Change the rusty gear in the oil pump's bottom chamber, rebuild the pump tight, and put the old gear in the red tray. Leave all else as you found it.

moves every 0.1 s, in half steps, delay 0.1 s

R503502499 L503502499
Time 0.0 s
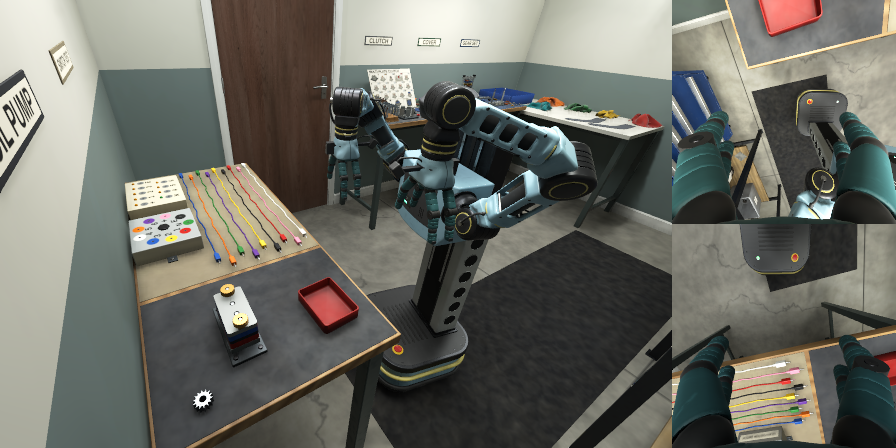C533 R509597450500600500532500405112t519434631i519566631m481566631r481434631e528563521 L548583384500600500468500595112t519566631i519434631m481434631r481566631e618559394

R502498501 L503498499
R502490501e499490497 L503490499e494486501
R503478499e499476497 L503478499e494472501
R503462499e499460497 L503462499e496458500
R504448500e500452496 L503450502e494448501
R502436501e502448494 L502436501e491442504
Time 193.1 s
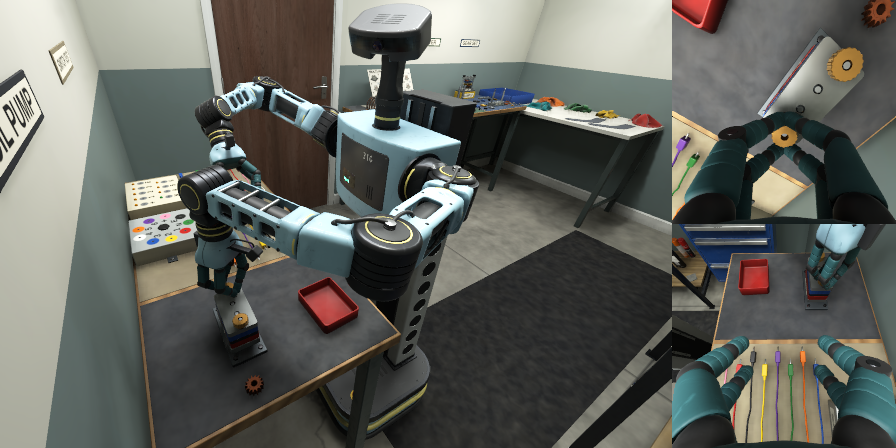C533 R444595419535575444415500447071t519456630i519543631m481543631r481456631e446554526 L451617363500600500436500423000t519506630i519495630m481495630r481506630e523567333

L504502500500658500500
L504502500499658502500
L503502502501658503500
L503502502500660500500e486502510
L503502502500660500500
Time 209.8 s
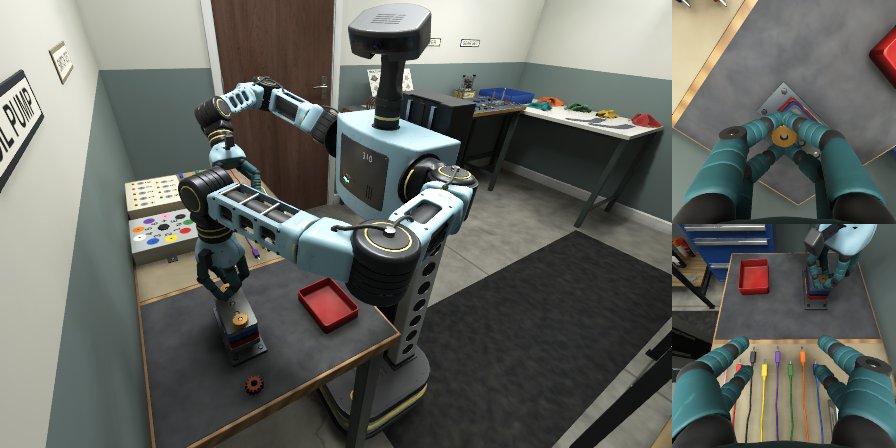C533 R444595419535575444415500447071t519456630i519543631m481543631r481456631e446554526 L450617363500600500596500471000t520504631i519494632m481495630r481506631e523568333

hold
hold
L504500500500494500500t499485492r500478487
L504500500500482500500t499491494i500519489m500514491r500485491
L504500500500440500500t499502499i500504496m500501498r500498498
L504500500500396500500t499510500i500493499m500491500r500507500
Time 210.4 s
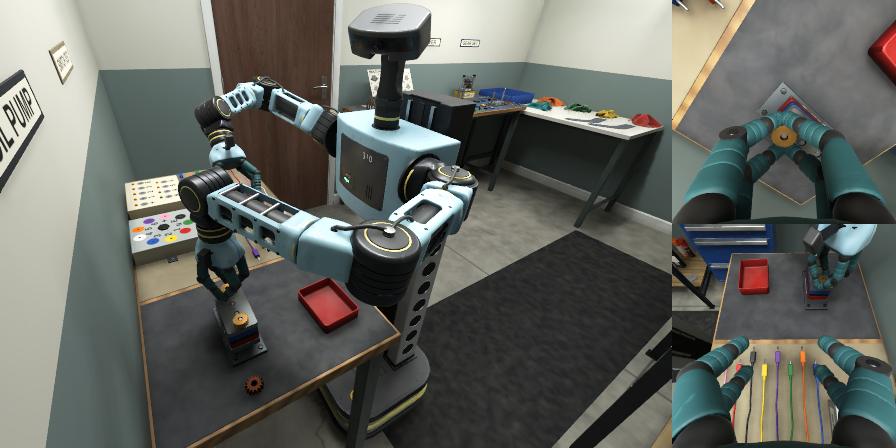C533 R444595419535575444415500447071t519456630i519543631m481543631r481456631e446554526 L450617363500600500598500480000t519505630i519494631m481494630r481506630e523568333

L504500500500364500500t499510501i500492500m500491501r500509501
L506500502500348500500i500492500m500492501r500508501
L504500500500342500500i500494501r500506501
L503502502500340500500t500501500i500498500r500502500e486500510
L503502502500340500500
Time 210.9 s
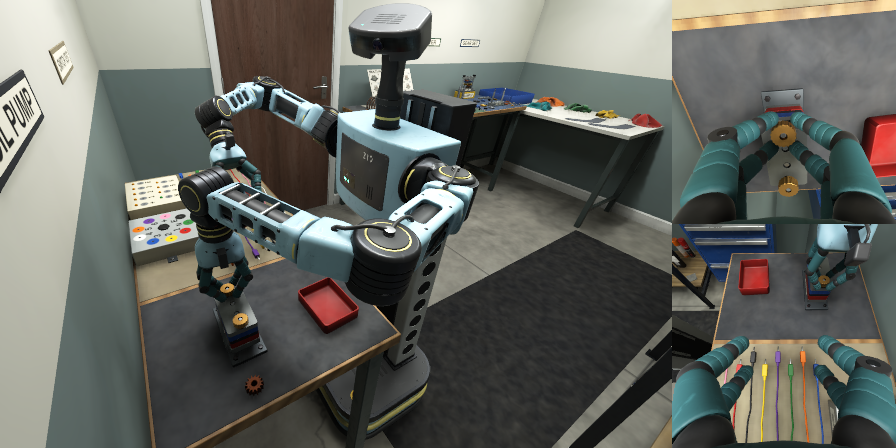C533 R444595419535575444415500447071t519456630i519543631m481543631r481456631e446554526 L451617363500600500577500564013t518515631i519485631m481486631r481515631e523568333

L504502500500340500500
L504500500500340500500
L504500500500338500500
L504500500499338502500
L504502500499338502500
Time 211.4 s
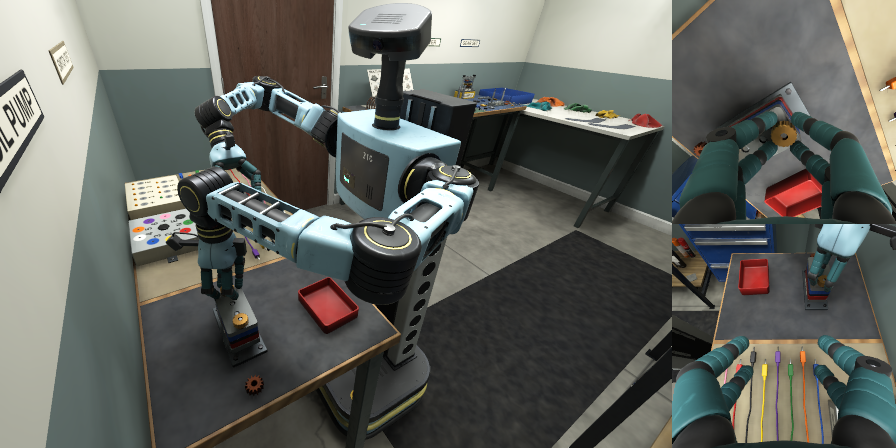C533 R444595419535575444415500447071t519456630i519543631m481543631r481456631e446554526 L451617363500600500467500594013t518515631i519485631m481485631r481515631e523568333

L504502500500340500500
L503502502500340500500e486500510
L503500502500340500500
L503500502500340500500
L504500500500338500500
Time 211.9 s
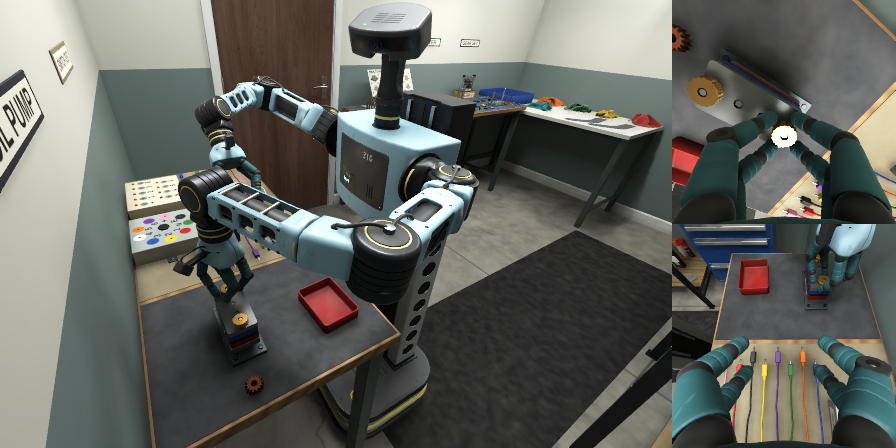C533 R444595419535575444415500447071t519456630i519543631m481543631r481456631e446553526 L451617363500600500403500524013t518515631i519485631m481485631r481515631e523567333

L504502500500338500500
L504502500500338500500
L504502500500340500500e486498510
L504500500500340500500
L504500500500340500500
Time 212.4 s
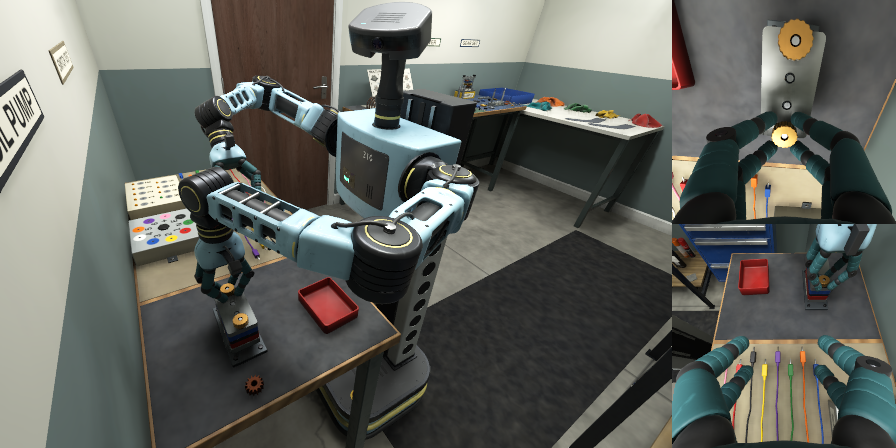C533 R444595419535575444415500447071t519456630i519543631m481543631r481456631e446554526 L451618363500600500435500424013t518515631i519485631m481485631r481515631e523567333

L504500500500340500500
L504502500500340500500
L502500501500338500500
L502500501500346500500
L503500502500388500500
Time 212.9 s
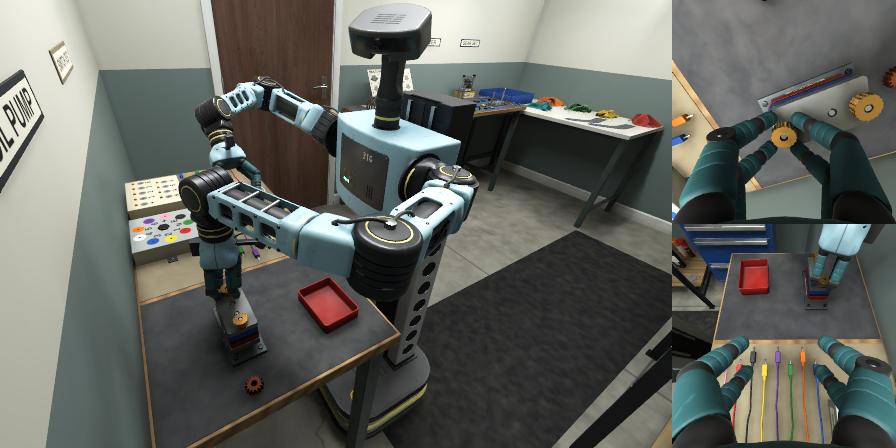C533 R444595419535575444415500447071t519456630i519543631m481543631r481456631e446554526 L451617363500600500539500408013t518515631i519485631m481485631r481515631e523566333

L504502500502436501500
hold
hold
L504500500500498500500
hold
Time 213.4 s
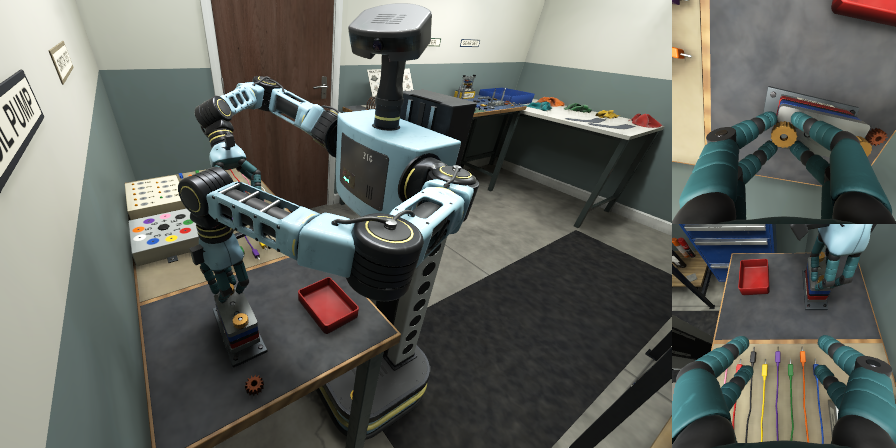C533 R444595419535575444415500447071t519456630i519543631m481543631r481456631e446554526 L451617363500600500570500429013t518515631i519485631m481485631r481515631e523566333

Lt500495500i500505500m500505500r500495500
hold
Lt500495500i500505500
L504502500500502500500t500495500i500505500m500505500r500495500
Lt500495500i500505500m500505500r500495500
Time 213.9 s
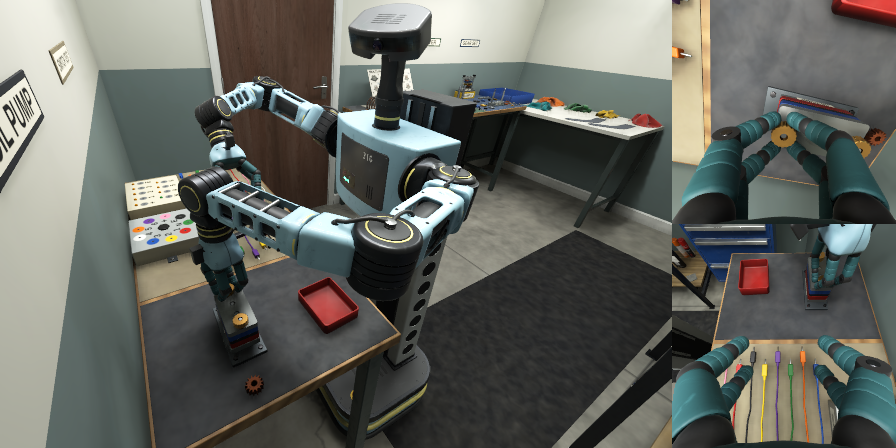C533 R444595419535575444415500447071t519456630i519543631m481543631r481456631e446554526 L451617363500600500570500429002t518509631i519491631m481490631r481510631e523566333

L503502502500506500500t500495500i500505500m500505500r500495500
L503502502500516500500t500498500i500503500r500497500
L503502502500556500500t500493496i500511495m500511495r500490495
L504502500500600500500t500486493i500520490m500519490r500480490
L504502500500634500500t500483491i500526485m500524486r500474485
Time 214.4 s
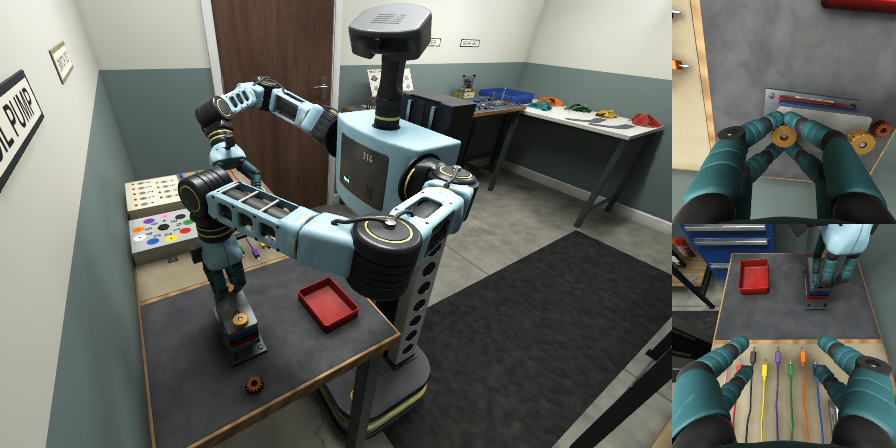C533 R444595419535575444415500447071t519456630i519543631m481543631r481456631e446554526 L450617363500600500551500414000t519505631i519493631m481494631r481507631e523566333

L504500500500652500500r500476486
L504500500500658500500
L504500500500660500500
L504500500501662503500
L504500500501662503500e491504506
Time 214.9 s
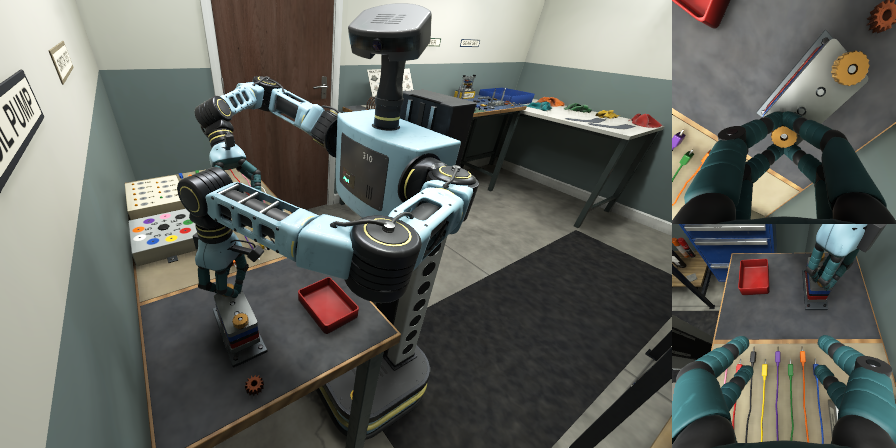C533 R444595419535575444415500447071t519456630i519543631m481543631r481456631e446554526 L450618363500600500440500420000t519504630i519494631m481495630r481505631e523567333

L504500500500662500500
L504500500500662500500
L504500500500662500500
L504500500499662502500
L504500500499660502500
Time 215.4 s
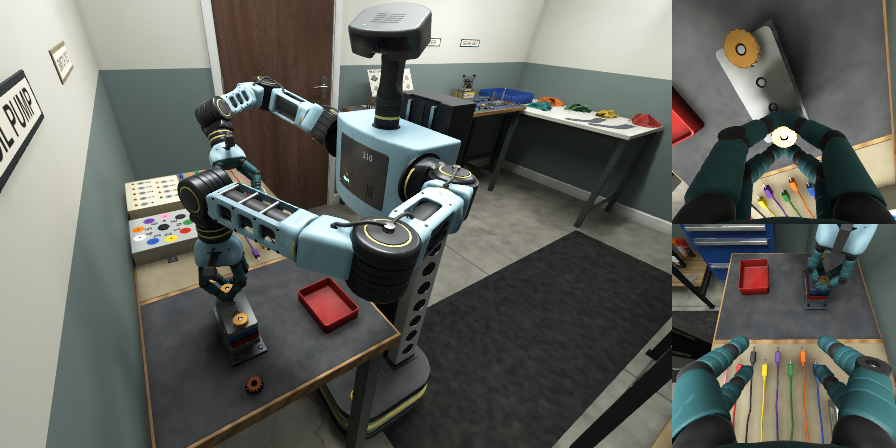C533 R444595419535575444415500447071t519456630i519543631m481543631r481456631e446553526 L451618363500600500400500507000t519504630i519494631m481495630r481505631e523567333

L504500500499660502500
L504500500500660500500
L503500502500662500500
L503500502500662500500
L503500502500662500500
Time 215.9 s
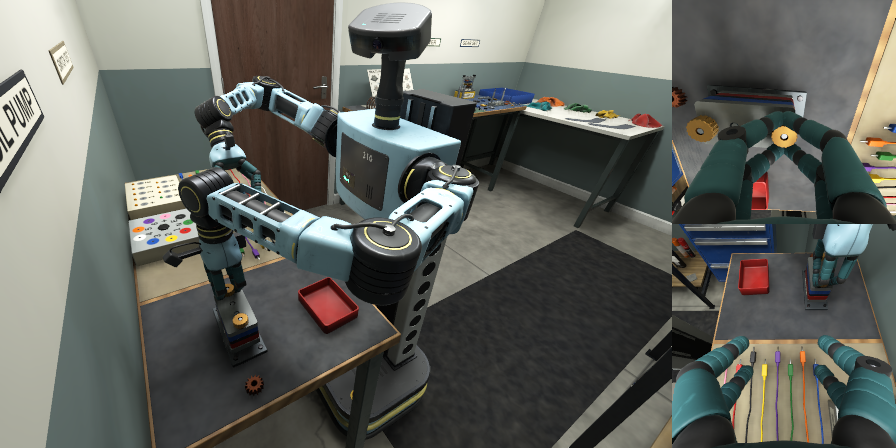C533 R444595419535575444415500447071t519456630i519543631m481543631r481456631e446553526 L451618363500600500472500596000t519504630i519494631m481495630r481505631e523568333

L503500502500662500500
L503500502500662500500
L504500500500662500500
L504500500500662500500
L504500500500660500500
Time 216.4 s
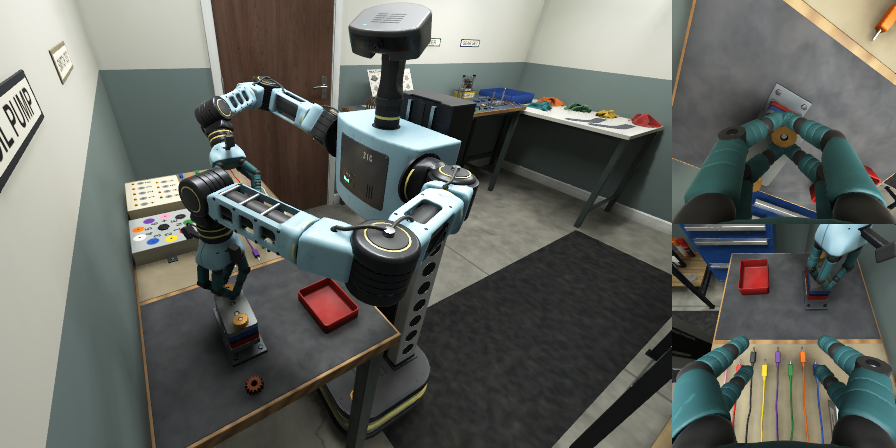C533 R444595419535575444415500447071t519456630i519543631m481543631r481456631e446553526 L450618363500600500574500568000t519504630i519494631m481495630r481505631e523569333

L503500502500660500500
L503500502500662500500
L503500502500654500500
L504500500500612500500
L504500500500564500500
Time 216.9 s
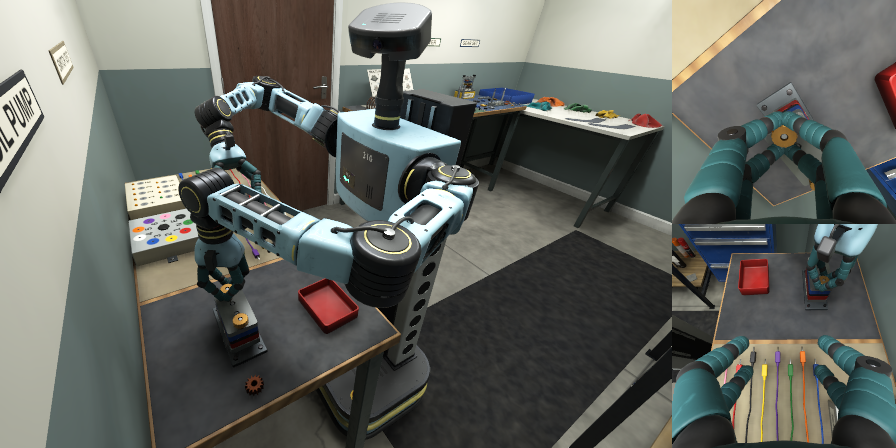C533 R444595419535575444415500447071t519456630i519543631m481543631r481456631e446553526 L450618363499600500597501477000t519504630i519494631m481495630r481505631e523569333

hold
hold
hold
hold
L504500500500496500500i500524486
L506500502500482500500t499491495i500517490m500515491r500484491
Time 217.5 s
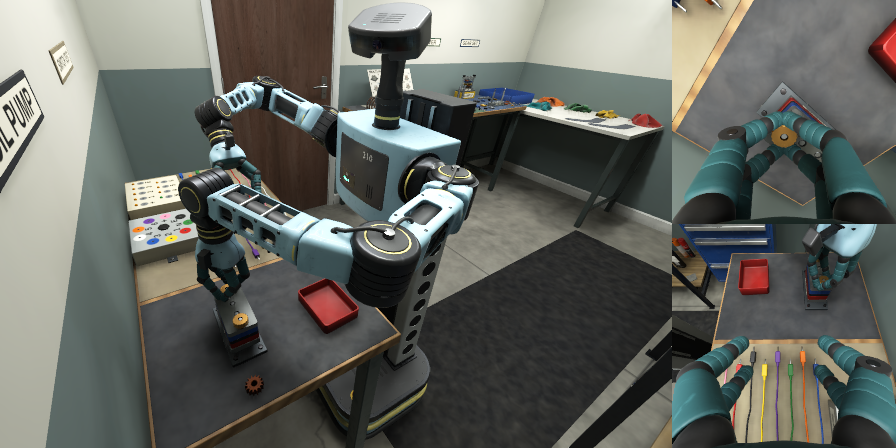C533 R444595419535575444415500447071t519456630i519543631m481543631r481456631e446553526 L450618363500600500596500471000t519504630i519494631m481495630r481505631e523569333

L506500502500442500500t499502499i500503497m500501498r500498498e486494510
L504500500500396500500t499509500i500493499m500492500r500508500
L504500500500364500500t500509501i500492500m500492501r500509501
L503498502500348500500t500509501i500492501m500493501r500510501
L504500500500342500500t500505501i500494501m500495501r500507501
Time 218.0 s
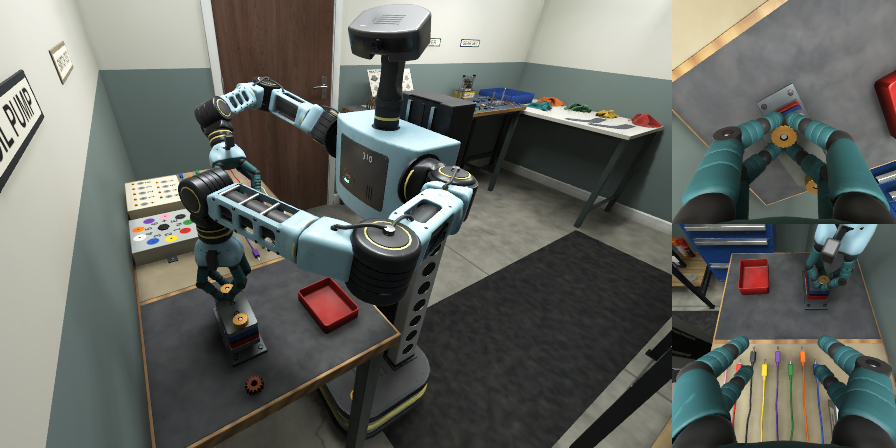C533 R444595419535575444415500447071t519456630i519543631m481543631r481456631e446554526 L451618363500600500597500525008t519512631i519488631m481488631r481511631e523568333

L504500500500340500500t500502500i500498500m500498500r500503500
L504502500500338500500r500500499
L504502500500338500500t500499500r500499500
L503502502500338500500
L503500502499338502500
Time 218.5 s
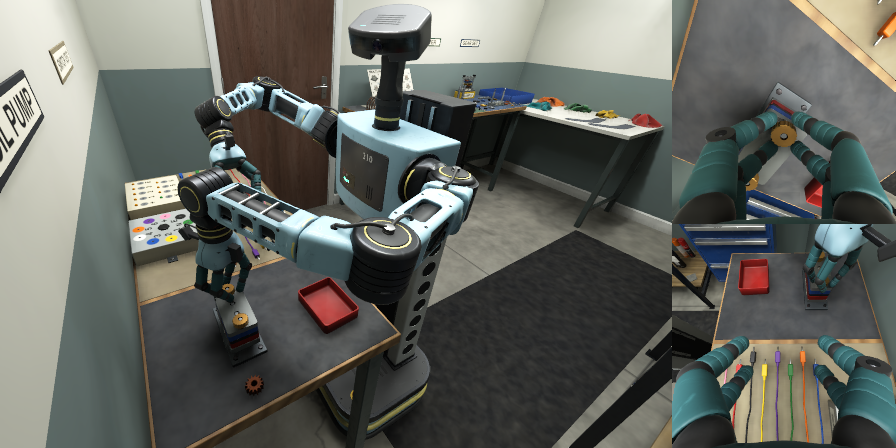C533 R444595419535575444415500447071t519456630i519543631m481543631r481456631e446554526 L451618363500600500522500598013t519515631i519485631m481486631r481515631e523568333

L503500502499338502500
L504500500499340502500
L504502500500340500500
L504502500500340500500
L504502500500338500500
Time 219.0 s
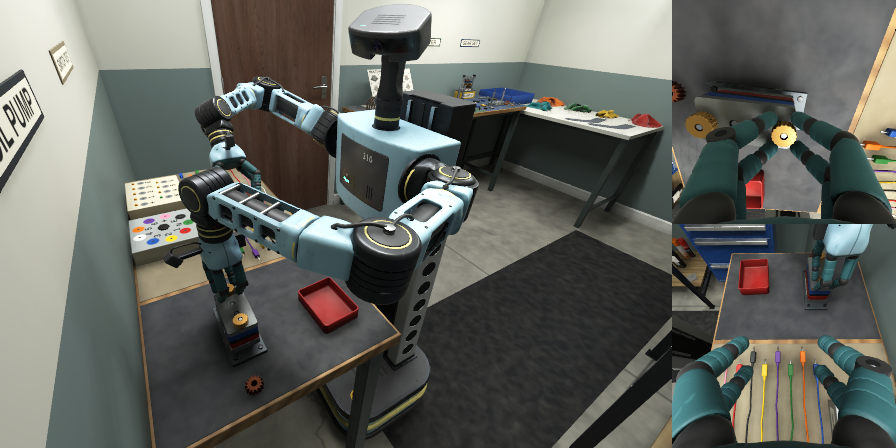C533 R444595419535575444415500447071t519456630i519543631m481543631r481456631e446554526 L451618363500600500416500554013t519514631i519485631m481486631r481515631e523568333

L504500500500338500500e490498508
L504500500500338500500
L503500502500338500500
L503500502500340500500
L503502502500340500500
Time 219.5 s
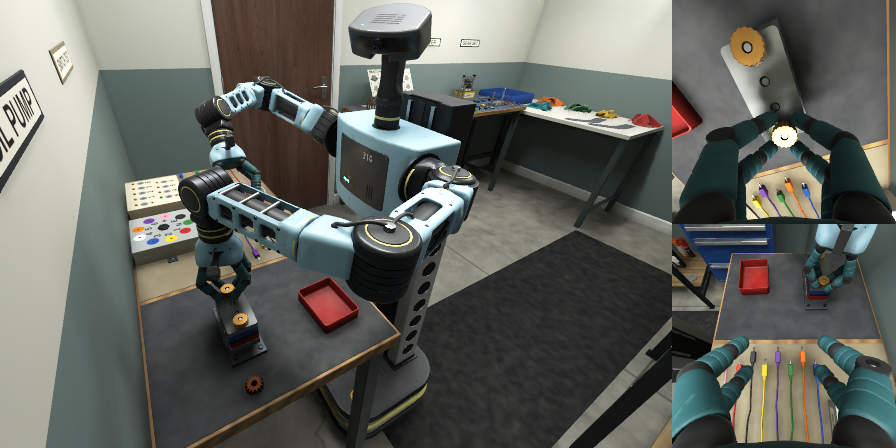C533 R444595419535575444415500447071t519456630i519543631m481543631r481456631e446554526 L451618363500600500409500458013t519514631i519485631m481486631r481515631e523567333

L504502500500340500500
L504502500500338500500
L504500500500338500500
L503500499500338500500
L503500499500338500500e486498510
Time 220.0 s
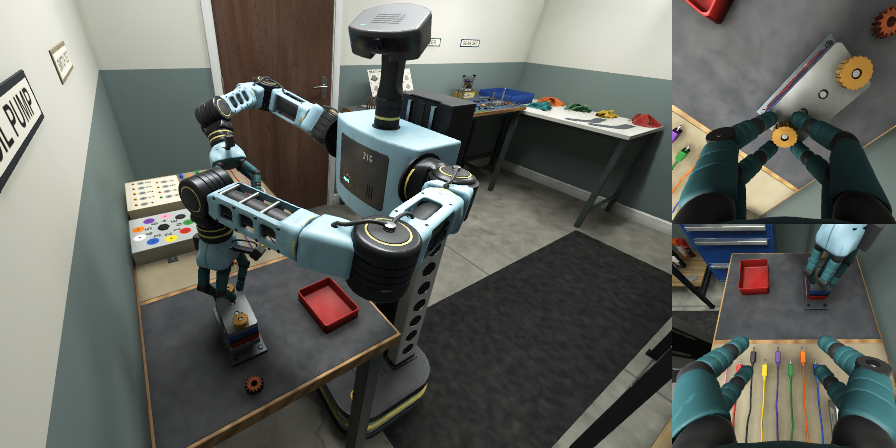C533 R444595419535575444415500447071t519456630i519543631m481543631r481456631e446554526 L451618363500600500496500400013t519514631i519485631m481486631r481515631e523567333

L504502500500348500500
L504502500500388500500
hold
hold
hold
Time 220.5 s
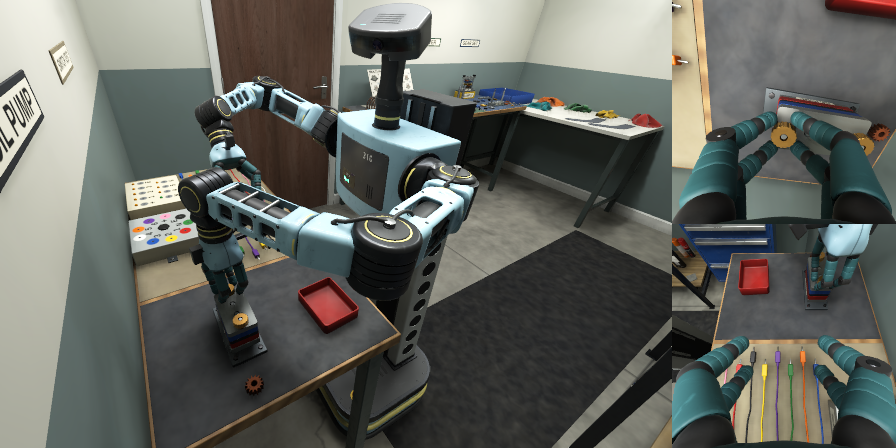C533 R444595419535575444415500447071t519456630i519543631m481543631r481456631e446554526 L451618363500600500569500428013t519514631i519485631m481486631r481515631e523566333

hold
hold
Lt500495500i500504500m500505500r500494500
hold
Lt500495500i500504500
